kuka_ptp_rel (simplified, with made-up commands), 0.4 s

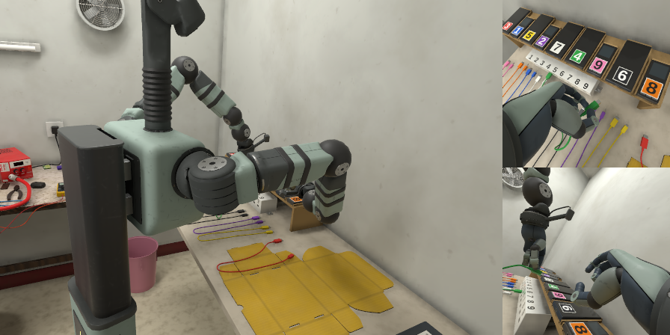R joints 104 19 16 89 -71 13 -55, 561 -2 216, 24 83 -50, 54 31 78, 13, tips 14 21 91, 14 58 91, 5 36 62, -8 34 56. L joints 136 14 24 105 22 -12 55, 538 121 179, -1 -61 -79, -60 -63 50, 1, tips 17 -31 91, 15 -51 91, 6 -38 53, -8 -36 47. Torso joints 747. Base. Camera -311 -718 647, 65 68 -33, 74 -67 8

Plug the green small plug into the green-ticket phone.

L: PTP_REL {A1 0.37, A2 -5.70, A3 -1.60, A4 4.00, A5 8.89, A6 10.10, A7 11.25}
L: GRIP(0.0)
L: SET_thumb({thumb_x -0.1, thumb_y -0.6, thumb_z -1.0})
L: SET_index({index_x 0.6, index_y 1.2, index_z -0.2})
